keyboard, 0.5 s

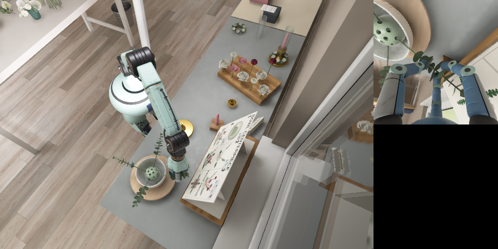R -112 1057 333, -8 97 -24, 85 -6 -52, 24, tips 0 -23 145, 15 12 145, -14 11 145. Base. Camera 1236, -6 87 50, 100 7 0

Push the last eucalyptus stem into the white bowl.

> a15 f10 w5 x15
